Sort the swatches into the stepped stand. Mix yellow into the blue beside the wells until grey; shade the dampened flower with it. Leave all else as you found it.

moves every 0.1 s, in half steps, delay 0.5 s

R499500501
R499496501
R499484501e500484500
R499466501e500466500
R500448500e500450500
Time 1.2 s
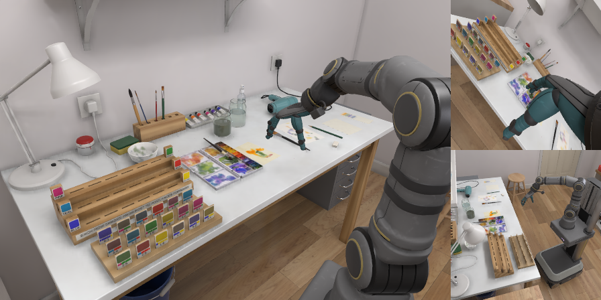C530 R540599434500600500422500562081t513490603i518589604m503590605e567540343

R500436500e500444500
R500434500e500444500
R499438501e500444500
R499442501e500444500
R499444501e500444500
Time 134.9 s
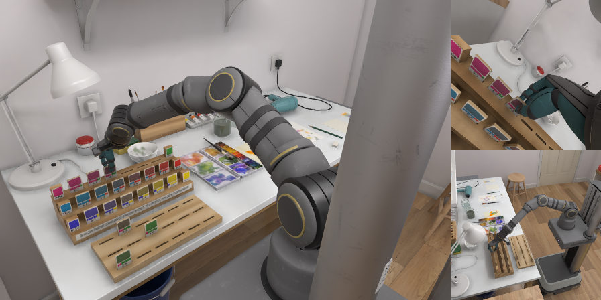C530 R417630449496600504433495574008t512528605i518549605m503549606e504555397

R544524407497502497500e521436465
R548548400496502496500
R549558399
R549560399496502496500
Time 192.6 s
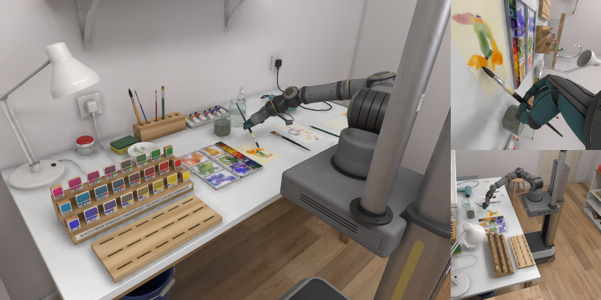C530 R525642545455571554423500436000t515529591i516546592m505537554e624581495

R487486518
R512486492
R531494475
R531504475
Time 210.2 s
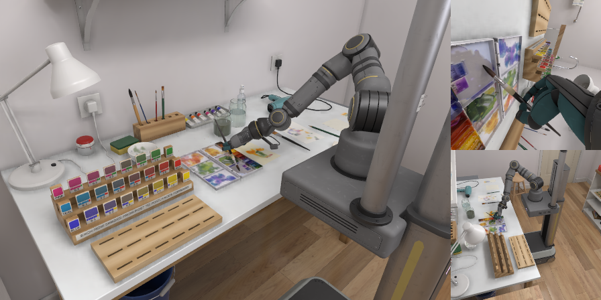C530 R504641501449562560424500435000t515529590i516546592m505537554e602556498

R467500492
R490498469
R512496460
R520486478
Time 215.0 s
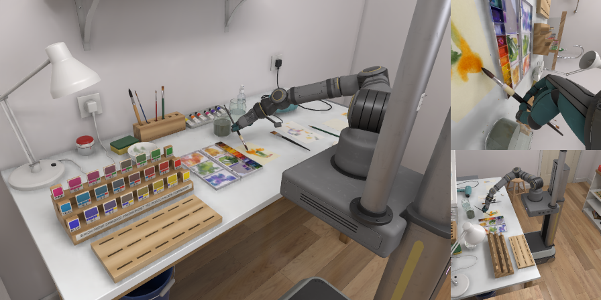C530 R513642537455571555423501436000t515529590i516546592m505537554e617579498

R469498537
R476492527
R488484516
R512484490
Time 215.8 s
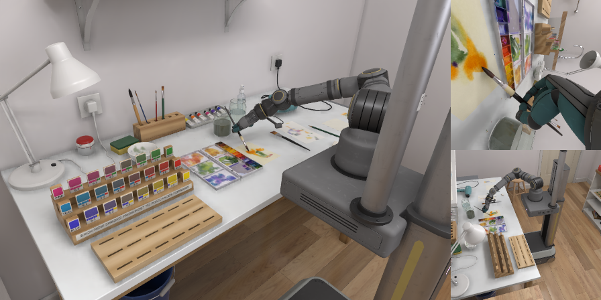C530 R512643539455571554423501436000t515529590i516546592m505537554e617580498

R516516485
R491512513
R470508535
R458502549
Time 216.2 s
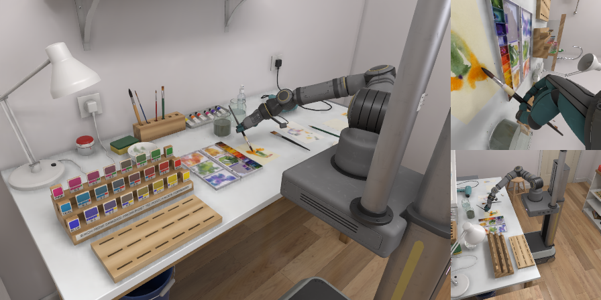C530 R518641534455570555423501436000t515529590i516546592m505537554e622577496

R456498552
R466492540
R480484525
hold
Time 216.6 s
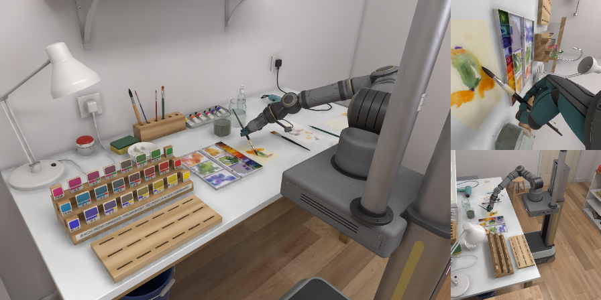C530 R520643532455570555423501436000t515529590i516546592m505537554e625577494

hold
hold
R500498500
hold
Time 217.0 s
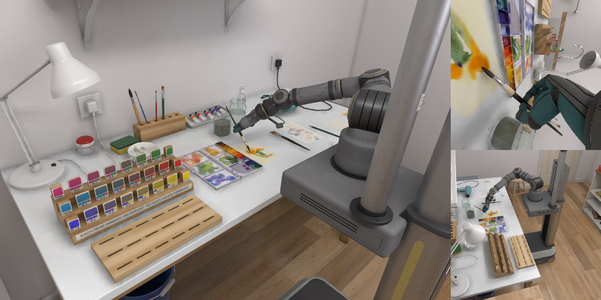C530 R514643540455571554424501436000t515529590i516546592m505537554e618580497

hold
R523498478
R543498456499500501500
R562500438
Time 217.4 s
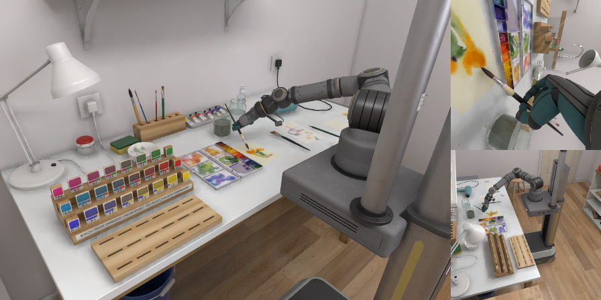C530 R513642540455571554423501436000t515529590i516546592m505537554e617580498

R564504434
R546510453
R520514478
R493512507
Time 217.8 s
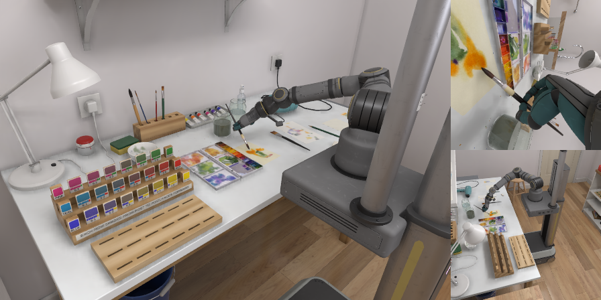C530 R515641539455570555423501436000t515529590i516546592m505537554e618579497

R474508528
R466502540
R462500544
R462500547
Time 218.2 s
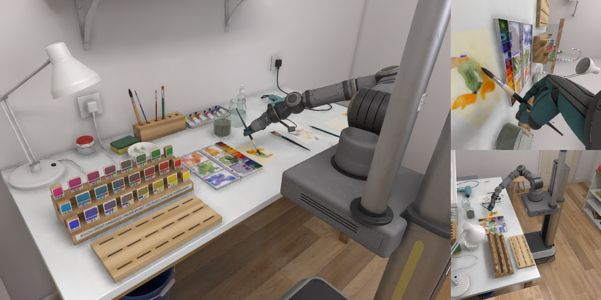C530 R524642529454570555423500436000t515529590i516546592m505537554e628576492

R464498545
R472492534
R488484516
R516484485
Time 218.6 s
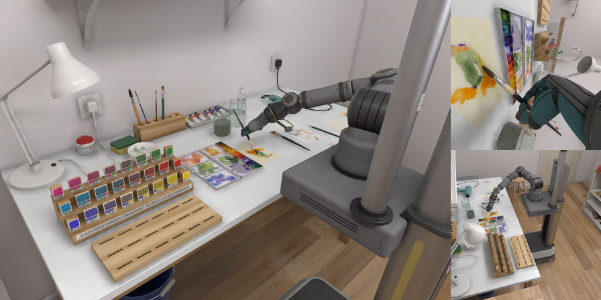C530 R520644534454571554423500436000t515529590i516546592m505537554e626579493

R543488456
R562496435
R566502431
R547510448
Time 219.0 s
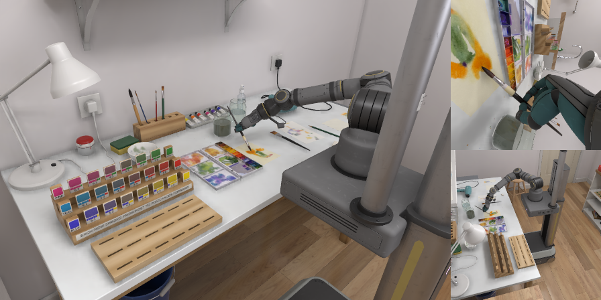C530 R515643540454571554423500436000t515529590i516546592m505537554e619581497

R522516476
R493514507
R474508531
R464502543
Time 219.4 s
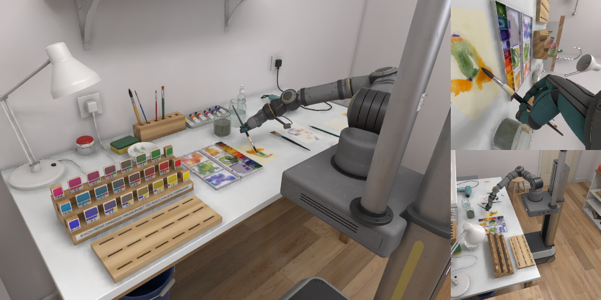C530 R522641533454570554423500436000t515529590i516546592m505537554e625578494

R460500547
R460500547
R462498547
R472490534
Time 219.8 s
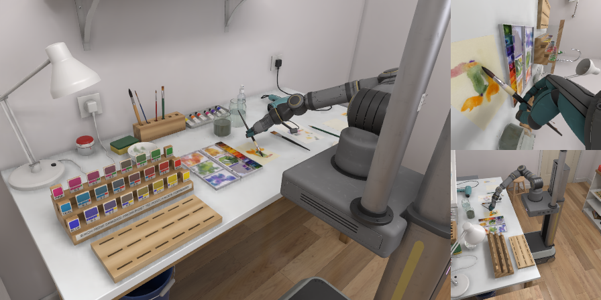C530 R525643530454571554423500436000t515529590i516546592m505537554e630577491

R487484518
R515486489
R537494469
R535506470
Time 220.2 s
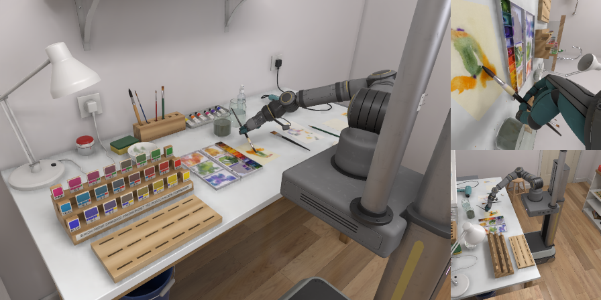C530 R519644537454571554424500436000t515529590i516546592m505537554e624580495

R521512484
R497512506
R483506522
R474502531
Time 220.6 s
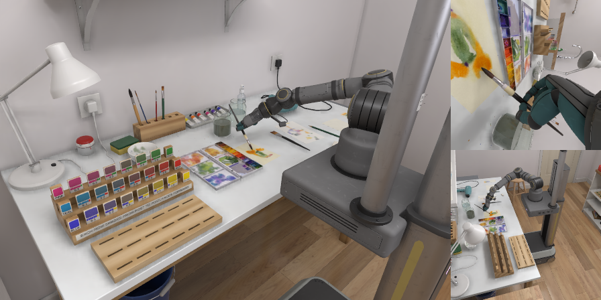C530 R517642539454571554423500436000t515529590i516546592m505537554e621580496

R472500534
R479492526
R492486515
R528486499
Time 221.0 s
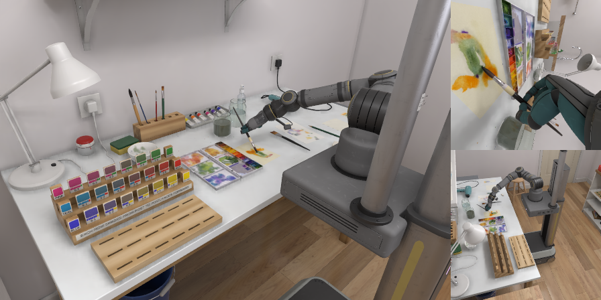C530 R521643537454570554423500436000t515529590i516546592m505537554e625580494

R562494489
R559504492
R534512499
R499512513
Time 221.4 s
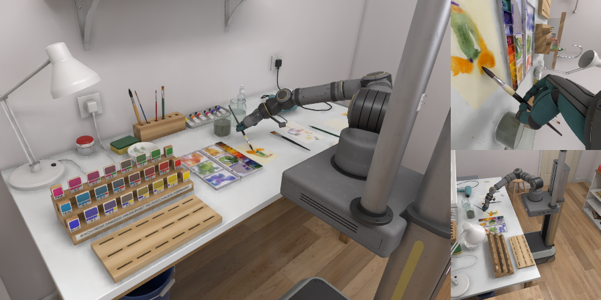C530 R517643542454571554423500436000t515529590i516546592m505537554e620582496

R483506525
R481494523
R487486518
R493486507
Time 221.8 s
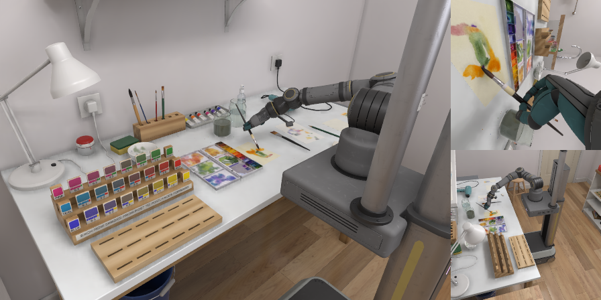C530 R524642541454570554423500436000t515529590i516546592m505537554e625581494

hold
hold
hold
hold
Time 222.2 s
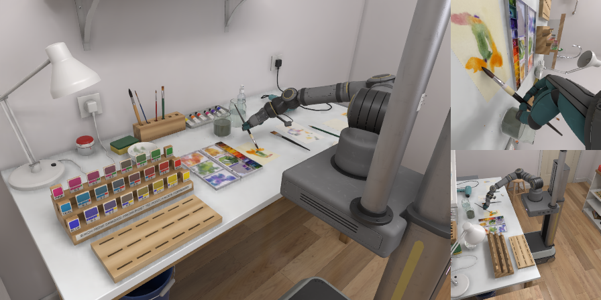C530 R522643544454571554423500436000t515529590i516546592m505537554e624583495

R518502486
R533504473
R531508475
R516512488499502499500
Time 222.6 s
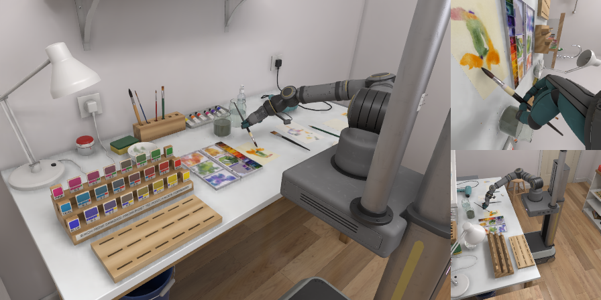C530 R522642545454571554423500436000t515529590i516546592m505537554e623582495

R495512509t502503499
R481506523
R480496525500500500500
R488486516
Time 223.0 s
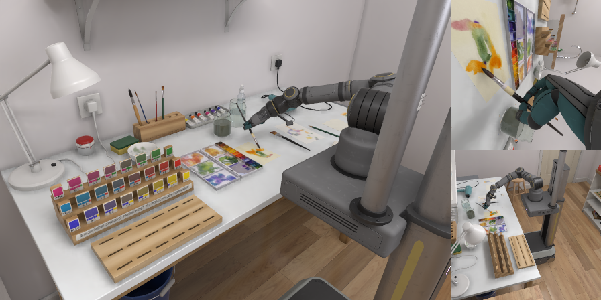C530 R525642542454570554423500436000t515529590i516546592m505537554e625582494

R511488494
R529494478
R529504478
R515512489
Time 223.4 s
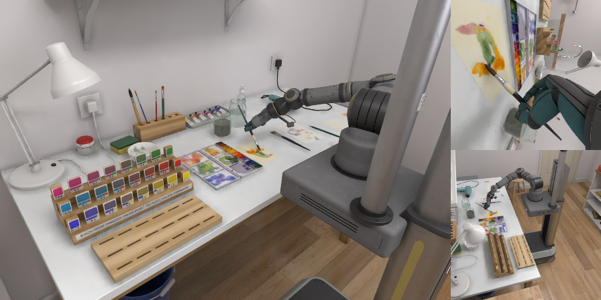C530 R525643543455571554423500436000t516529591i516546592m505537554e625583494

R495512509
R483506522
R480494522
R485486516
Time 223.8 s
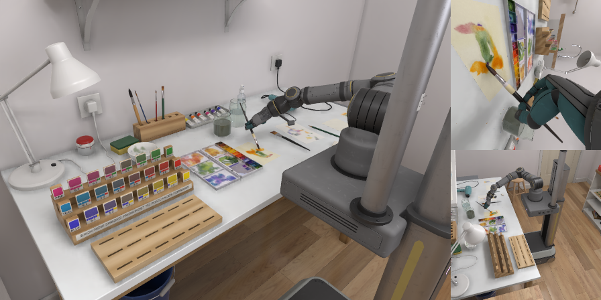C530 R526642543455571554423500436000t516529591i516546592m505537554e626582493

R493486507t499504498
hold
hold
hold
